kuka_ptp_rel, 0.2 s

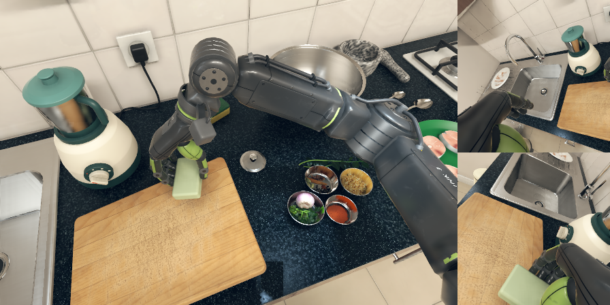R joints 62 60 -41 94 87 -88 1, 486 -315 139, -24 6 -97, 85 50 -18, 47, tips 16 14 124, 21 77 125, 4 76 125, -13 75 121, -28 73 109. L joints 146 8 -88 88 108 -95 81, 356 -60 428, 0 0 -100, -100 0 0, 96, tips 15 12 123, 21 -106 124, 4 -106 125, -13 -107 122, -28 -104 102. Torso joints 399. Camera 289 -130 573, 28 -51 -82, -89 -45 -3

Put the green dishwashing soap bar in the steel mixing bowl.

R: PTP_REL {A1 -0.98, A2 8.08, A3 0.03, A4 0.77, A5 3.96, A6 3.30, A7 -3.26}
R: GRIP(32.5)
L: PTP_REL {A1 0.09, A2 0.00, A3 0.07, A4 -0.40, A5 0.07, A6 -0.19, A7 -0.34}
SET_torso({t1 -2.2})
